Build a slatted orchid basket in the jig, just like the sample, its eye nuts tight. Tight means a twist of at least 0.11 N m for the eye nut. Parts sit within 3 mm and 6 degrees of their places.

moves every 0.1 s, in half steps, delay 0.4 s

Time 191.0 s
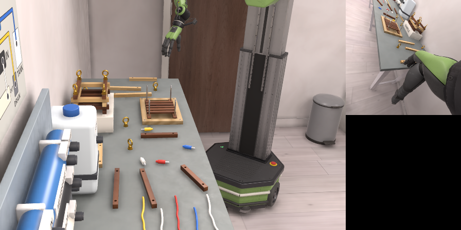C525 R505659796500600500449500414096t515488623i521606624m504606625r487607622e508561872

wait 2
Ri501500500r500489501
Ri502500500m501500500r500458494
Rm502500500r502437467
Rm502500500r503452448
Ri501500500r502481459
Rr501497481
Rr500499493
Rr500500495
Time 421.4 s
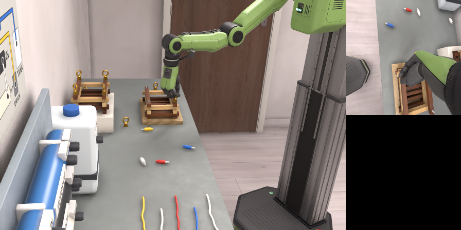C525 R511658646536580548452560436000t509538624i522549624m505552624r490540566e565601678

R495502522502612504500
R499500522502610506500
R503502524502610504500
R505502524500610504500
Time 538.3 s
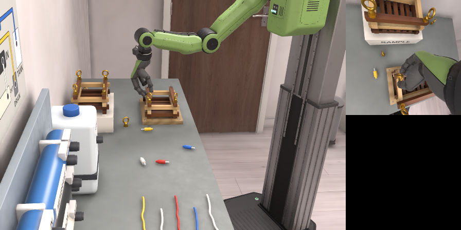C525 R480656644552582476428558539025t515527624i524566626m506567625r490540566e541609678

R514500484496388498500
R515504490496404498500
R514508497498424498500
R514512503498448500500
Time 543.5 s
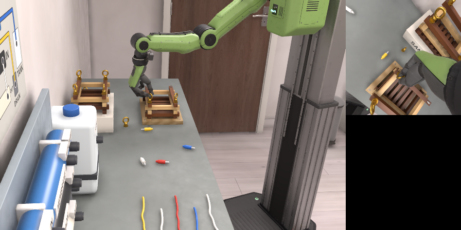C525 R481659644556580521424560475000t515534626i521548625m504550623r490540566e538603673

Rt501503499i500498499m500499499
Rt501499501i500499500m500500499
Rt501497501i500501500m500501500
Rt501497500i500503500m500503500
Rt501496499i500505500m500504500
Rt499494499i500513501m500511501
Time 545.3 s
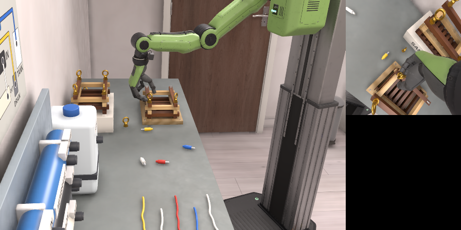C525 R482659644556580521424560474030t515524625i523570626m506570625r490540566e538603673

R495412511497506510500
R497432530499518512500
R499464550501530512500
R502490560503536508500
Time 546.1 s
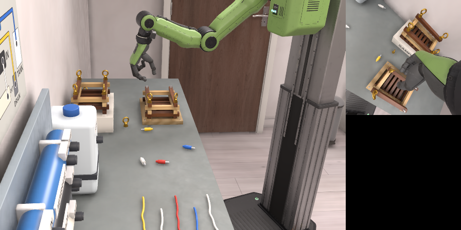C525 R481639651550586512415551487030t515524625i523569626m506569625r490540566e539607678

R505520564507538505500
R507520566509536505500
R509520565509536505500
R508520563509538505500
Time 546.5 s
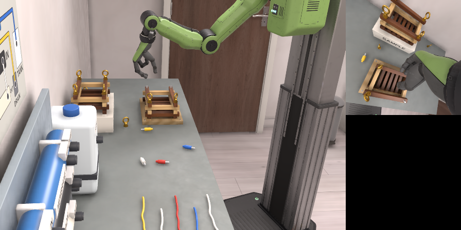C525 R481642663549587502413548513030t515524625i523569626m506569625r490540566e542612687

R509520565509538505500
R509520567511536505500
R509520567511536507500
R509518567511536509500
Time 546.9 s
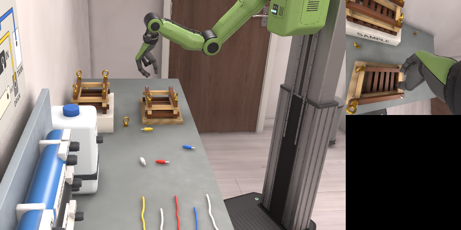C525 R482647676544589493419543539030t515524625i523569626m506569625r490540566e545616697

R509516567511536509500
R511514567511536509500
R511514569511534511500
R511512569511534511500
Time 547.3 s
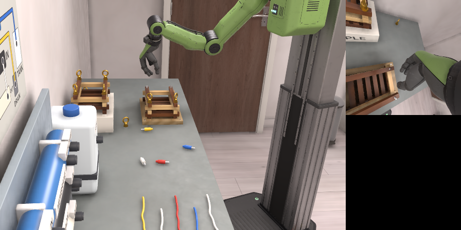C525 R484651690538592488431536562030t515524625i523569626m506569625r490540566e548619706

R513508569513534513500
R513506569513534513500
R513504569514534515500
R513502569514532515500
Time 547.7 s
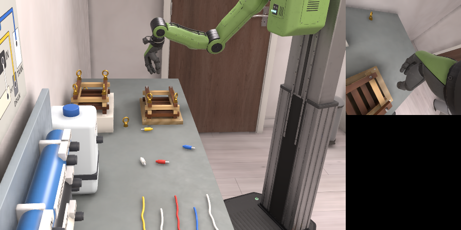C525 R485654704527595487447526581030t515524625i523569626m506569625r490540566e552620716

R515500571514532517500
R515496569514532517500
R515492569514530519500
R515490567514530519500
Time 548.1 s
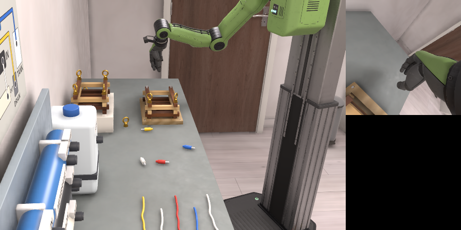C525 R487656719514599491468514594030t515524625i523569626m506569625r490540566e556619726

R515488567516530520500
R515484565516528520500
R514482563516526522500
R514482557514522521500
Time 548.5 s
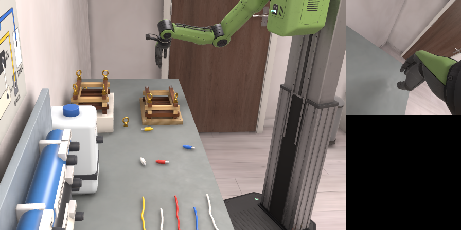C525 R489655734499600499489501599030t515524625i523569626m506569625r490540566e560617736

R511482547512518519500
R507488527507512511500
hold
hold
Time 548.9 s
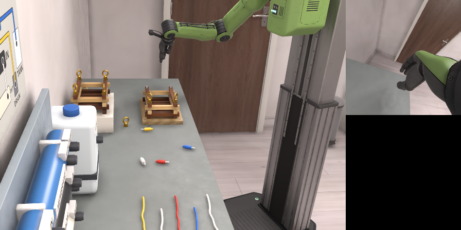C525 R491652748484598511510490599030t515524625i523569626m506569625r490540566e563614745

hold
B500500503
B502500511
B504500524
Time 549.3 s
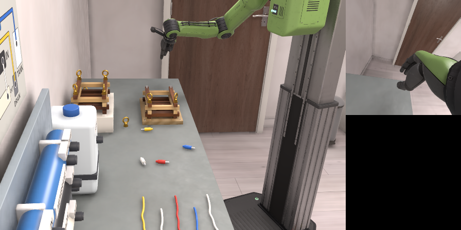C525 R492650753479596517518487598030t515524625i523569626m506569625r490540566e565611750

R498500496 B506500536
B507500547
B509500557
B510501565
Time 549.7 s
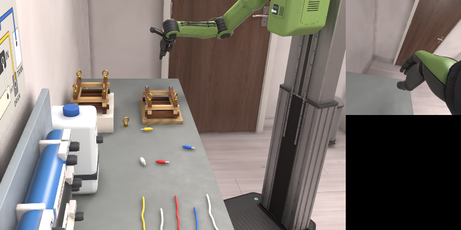C525 R490649750478596516515487598030t515524625i523569626m506569625r490540566e564611749

R500498498 B511501571
B512501575
B513501578
R500500498 B513501579
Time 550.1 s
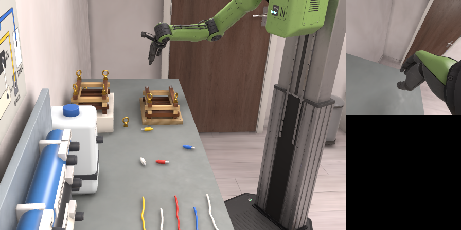C525 R477650726476596513501487599030t515524625i523569626m506569625r490540566e551611738

B512501576
B511501572
B510501567
B509501559
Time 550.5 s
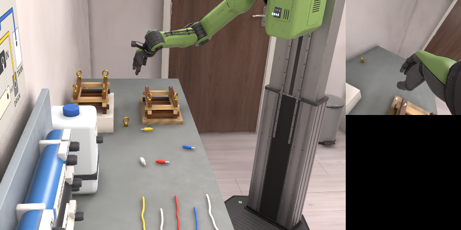C525 R463649686474596507478487597030t515524625i523569626m506569625r490540566e534611715

B508501550
B506500539
B504500527
R501500503 B502500515
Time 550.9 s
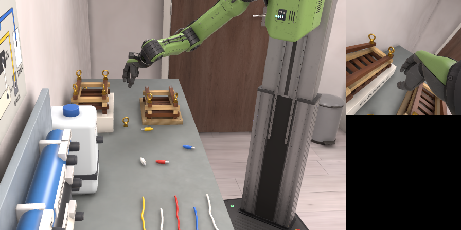C525 R460649648473596502459487590030t515524625i523569626m506569625r490540566e522611690

R499500504
hold
hold
hold
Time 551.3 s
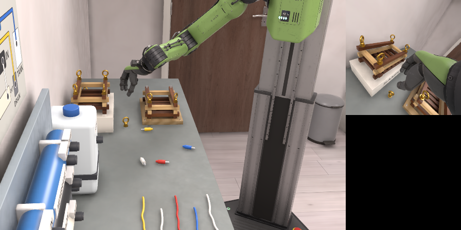C525 R461650628473596499450487585030t515524625i523569626m506569625r490540566e518611675

hold
R500516500501506496500
R497534500501512488500
R496550499503516482500
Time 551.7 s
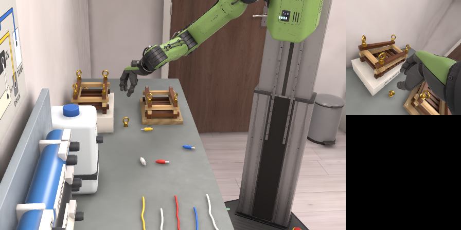C525 R461650628473596499449487585030t515524625i523569626m506569625r490540566e518611674

R494560498504518481500
R497562498502518480500
R497558498504514481500
R497546500503510482500
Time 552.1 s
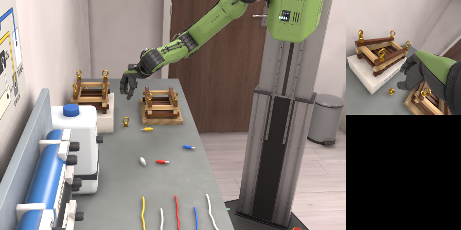C525 R460654629478598501454489588030t515524625i523569626m506569625r490540566e519612671

R497532500501506488500
R500518500
R502506501501500498500
hold
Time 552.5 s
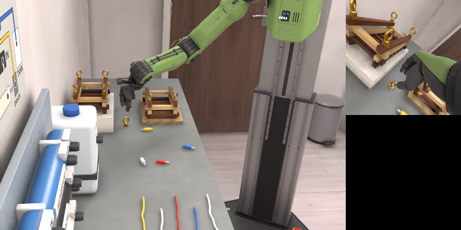C525 R460667628494600505463493593030t515524625i523569626m506569625r490540566e520615660

R500498500500500500500
hold
hold
R498498499
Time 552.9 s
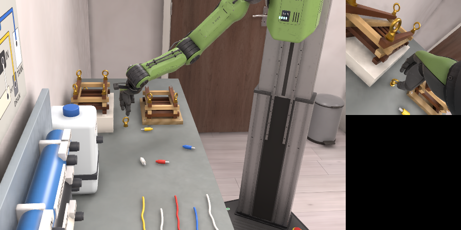C525 R460671629498600506464494593030t515524625i523569626m506569625r490540566e520615656

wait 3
R498524499497502500500
R497550500494502498500
R500562500494502498500
R500558500494502498500
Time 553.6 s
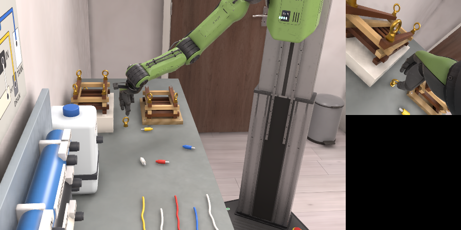C525 R460670628498600506464494593030t515524625i523569626m506569625r490540566e520614656

R500546500494502498500
R500532500
R502516501
hold
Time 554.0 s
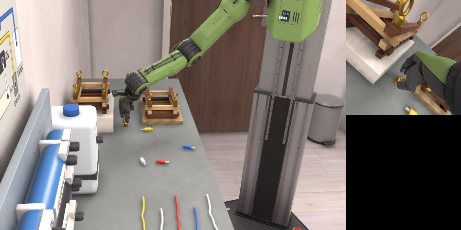C525 R459681628499600502466498594030t515524625i523569626m506569625r490540566e521615654

hold
Rt500506500i500494500m500495500
hold
Rt501506500i500494500m500495500
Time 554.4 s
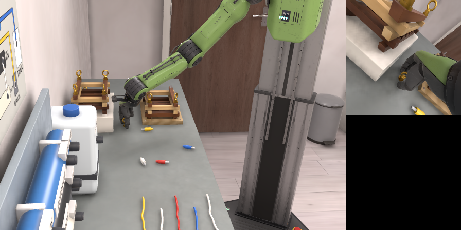C525 R459686628500600500466500594030t515525625i523569626m506569625r490540566e522616651

R502504504t501507500i500494500m500495500
Rt501508499i500494500m500495500
R501504506t501508499i500493500m500495500
Rt501509499i500493500m500495500
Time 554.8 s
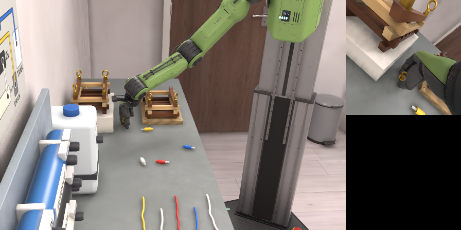C525 R459686628500600499466500594023t514527625i523564626m506565625r490540566e522616651

Ri500493500m500495500
Rt500503499i500498499m500499499
Rt501508497i499498498m500497498r500500499
Rt501509497i499498498r500500497
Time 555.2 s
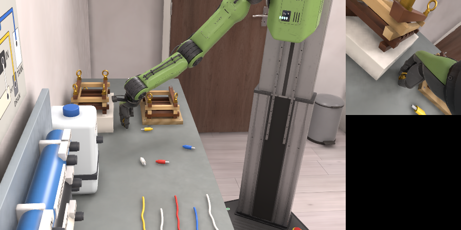C525 R459686628500600499466500594011t515532625i524557626m506559626r490540566e522616651

Rt501511497i499497498m500495498
Ri500497499r500500497
hold
Rm499494498r500501498
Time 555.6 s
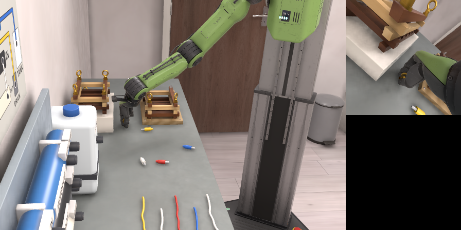C525 R459686628499600500466500594006t515534625i523553626m507558625r490540565e522616651

hold
hold
R502478501504500501500
R503450500506498502500
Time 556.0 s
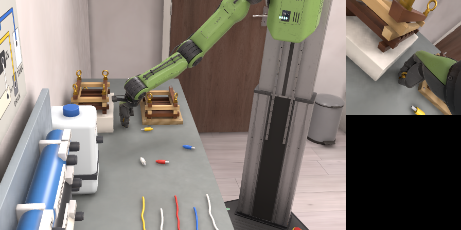C525 R459686628500600500466500594005t515535624i524552625m507558625r490540562e522616651

R500424493507492505500m500493497r500501499
R506418485504486505500
R515434471500476500500t500511497i499497499m500491496r500501498
R524462456496468495500
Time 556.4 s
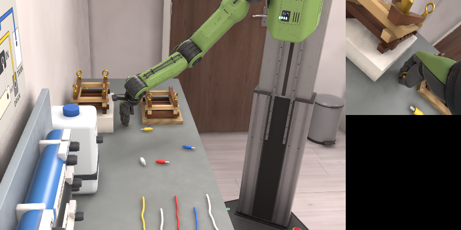C525 R459683628499600501466499594004t515536624i524551625m506558626r490541561e522616652

R528482449495464489500t500512497r500501497
R531490446496464488500
R533494445495464487500
R536496445495464487500
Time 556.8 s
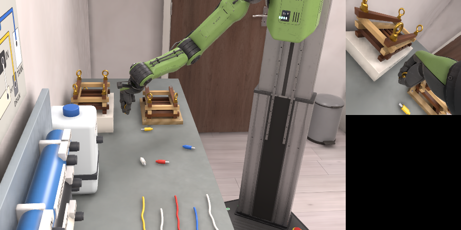C525 R461668624497600502454497589004t515536624i524551625m507558626r490542559e521615658

R536498445495464487500
R536500445494464488500
R535500444495464489500t501511496m499490495r500500499
R536500445495464489500
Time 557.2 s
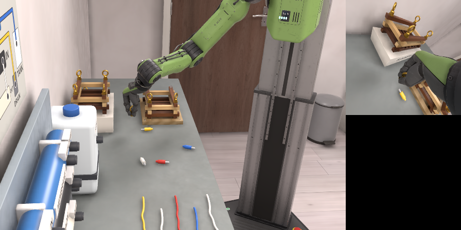C525 R469666613506600499432504573004t515536625i524551625m507559626r490543557e523618657

R536498445495464489500
R538498446495464489500
R538496446494462491500
R538496446496462492500
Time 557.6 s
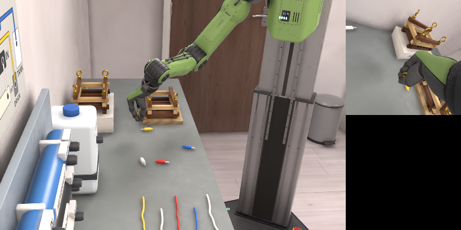C525 R476666601515599499416513552003t515537625i524551625m507559626r490543556e527620654

R538494446495464494500
R538492446495464494500
R539492444495462494500
R539490444493462495500
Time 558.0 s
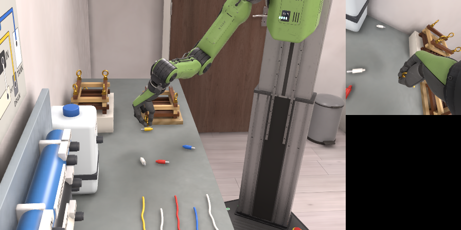C525 R485665591522598501406521527003t515536624i524551625m507559626r490543556e531623650

R538490446494462498500t500511496i499499499m499489494
R538488446494462498500
R539486447494464498500m499490495
R539484447493464500500
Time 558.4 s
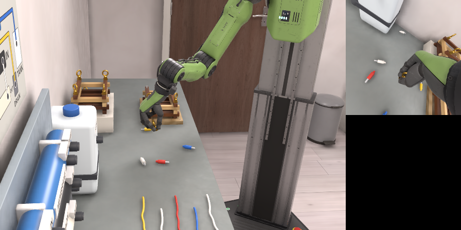C525 R493663579525597504403525500003t515536624i524551625m507559626r490543556e536624644

R538482449493462503500
R538478449492462504500
R539478451492464504500
R539478451492464504500
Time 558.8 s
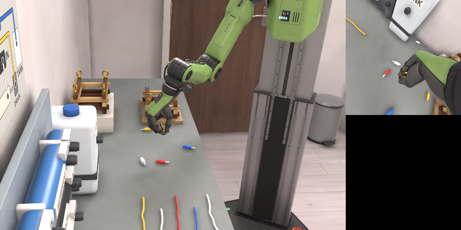C525 R501661569525597507407526473004t515537624i523552625m507559626r490543556e540626639

R537476450493464507500
R537472450491464509500
R539470451491464509500
R538470453490464510500
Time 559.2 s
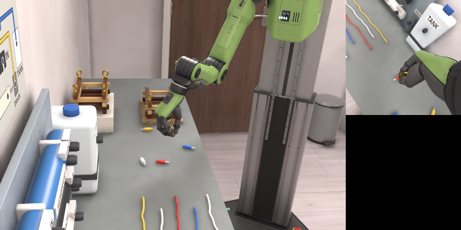C525 R508656558520598508418521447004t515537624i523552625m507559626r490543556e546626634

R538468453489464512500
R537466455491466513500
R533468460492470511500
R528472466493474510500
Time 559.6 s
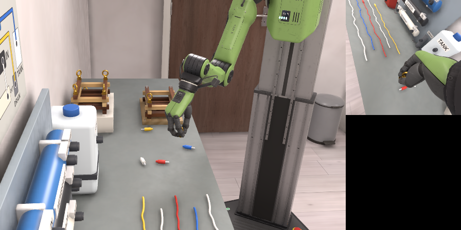C525 R516650548511599507434513426004t515537624i523552625m507559626r490543556e551626628

R518484481495484507500
R507494493
R503500500498500499500
hold
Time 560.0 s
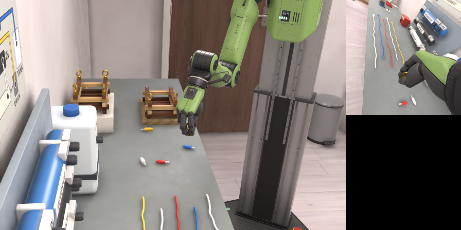C525 R523644539501600502453502412004t515537624i523552625m507559626r490543556e556626623

R500500500
B498500494
B493500485
B488500473
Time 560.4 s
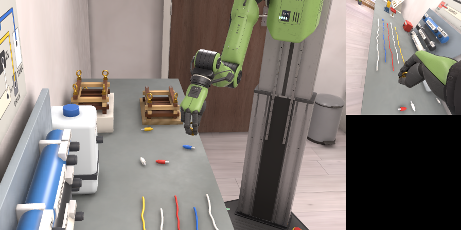C525 R524642537500600500457500410004t515537624i523552625m507559626r490543556e558625621

B484501462
R500498507 B480501451
R500498504500500500500 B475501443
B472502436
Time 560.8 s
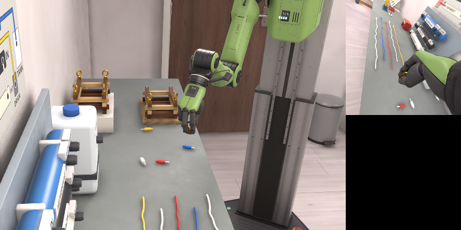C525 R522643541500600500454500411004t515537624i523552625m507559626r490543556e558625623

R501498503 B469502429
B468502425
B466502422
B465503419
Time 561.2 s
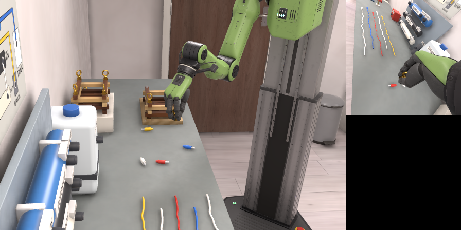C525 R510643566500600500442500419004t515537624i523552625m507559626r490543556e558625640

B465503419
Rt499510497i500498500m499489495 B466503421
B467503425
B469502429
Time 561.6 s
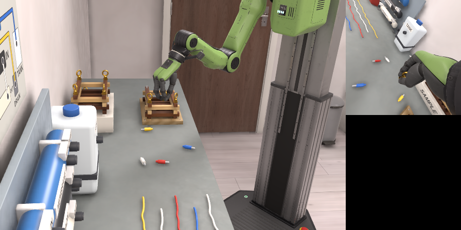C525 R499643606500600500425500434004t515537624i523552625m507559626r490543556e562625666

Ri500499500m499488494 B471502436
R498500498 B475502442
B478501450
R498500498 B483501460
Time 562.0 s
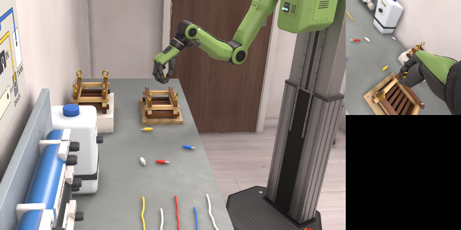C525 R498642649500600500411500454004t514536624i524551625m507558626r490543556e573625693

B487501470
B492501481
R497500497 B497501492
hold
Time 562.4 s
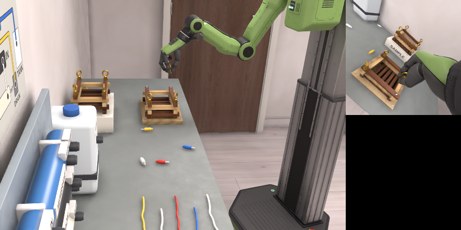C525 R503642679500600500405500469004t514536624i524551625m507558626r490543556e585625711

hold
hold
hold
hold
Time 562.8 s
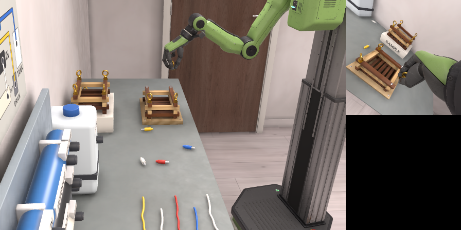C525 R505642686500600500404500473004t514536624i524551625m507558626r490543556e590625716

hold
hold
R500520500501496504500 B500500500
R502542501502494508500
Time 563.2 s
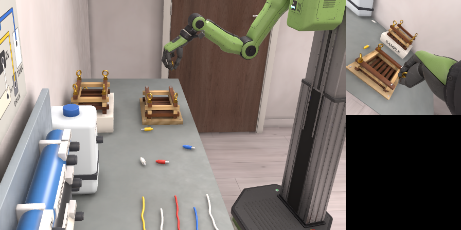C525 R505642686500600500404500473004t514536624i524551625m507558626r490543556e590625716

R505558503502492510500
R502560501503492512500
R502552501502492510500
R500540500502494508500
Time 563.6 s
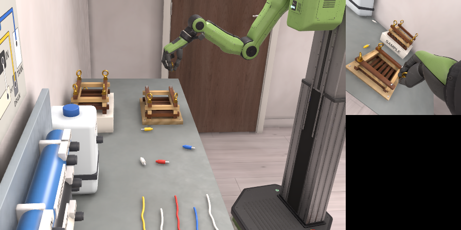C525 R505645687498600501404498471004t514536624i524551625m507558626r490543556e591626717

R500524500501496506500t501511496m499489494
hold
R500502500
R500500500
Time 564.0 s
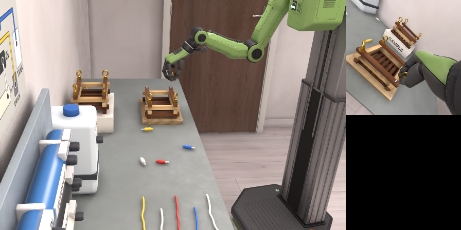C525 R505656687491600503406492466004t514536624i524551625m507558626r490543556e598629718

hold
hold
hold
hold
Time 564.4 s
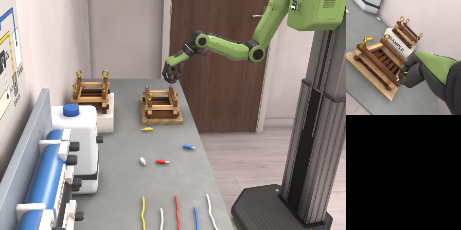C525 R505659687489599503407491465004t515536624i524551626m507558626r490543556e599630719

hold
R502500500
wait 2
R500500500
hold
R500502500
R498506500498502500500
R496508501
R498506500
R498502499
R500506498
